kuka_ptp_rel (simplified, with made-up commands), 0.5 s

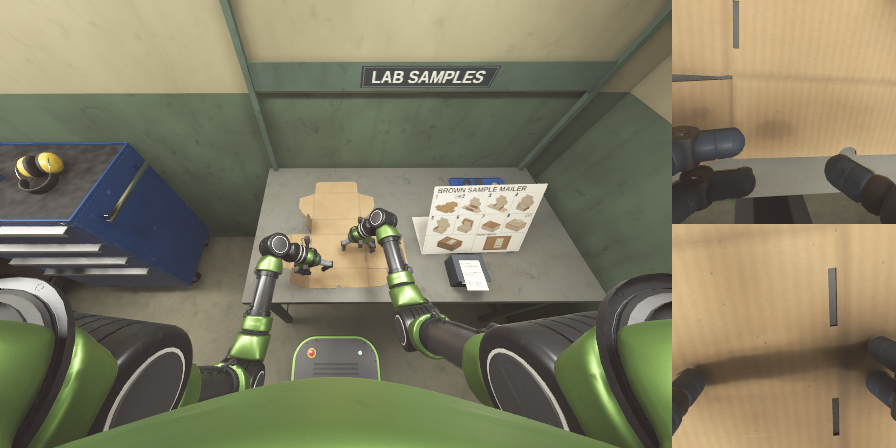R joints -8 9 82 39 -86 96, 518 -92 18, 1 0 -100, 0 -100 0, 101, tips 0 -59 145, 12 59 146, -12 59 146. L joints -7 -9 109 49 -91 102, 399 75 74, 0 -17 -99, 0 -99 17, 40, tips 0 31 129, 12 -30 131, -12 -23 128. Torso joints 695. Base. Head 0 58. Camera 99 0 887, 53 0 -85, 0 -100 0

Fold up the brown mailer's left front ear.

R: GRIP(99.1)
L: PTP_REL {A1 -5.96, A2 1.36, A3 -9.55, A4 -0.23, A5 9.83, A6 -2.37}
L: GRIP(44.3)
L: SET_middle({middle_x 0.0, middle_y -4.4, middle_z 1.3})
